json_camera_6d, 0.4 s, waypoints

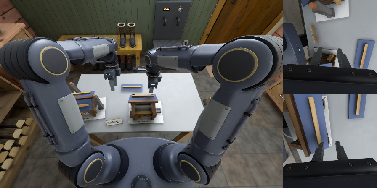R 57 -33 657, 0 56 83, 0 -83 56, 30. L -160 -46 647, -4 79 61, 10 -60 79, 40. Base. Camera 693, 0 -55 -83
{"right": {"position": [0.057, -0.033, 0.657], "rotation": [-1.000, -0.001, 0.001, 0.001, -0.829, 0.560], "gripper": 0.030}, "left": {"position": [-0.160, -0.046, 0.647], "rotation": [-0.994, -0.091, 0.057, 0.101, -0.605, 0.790], "gripper": 0.040}, "base": [0.000, 0.000, 0.000]}

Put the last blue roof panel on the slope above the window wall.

{"right": {"position": [-0.038, -0.076, 0.753], "rotation": [-1.000, -0.004, -0.002, 0.002, -0.832, 0.555], "gripper": 0.030}, "left": {"position": [-0.314, -0.071, 0.655], "rotation": [-0.975, -0.189, 0.120, 0.221, -0.718, 0.660], "gripper": 0.040}, "base": [0.000, 0.000, 0.000]}
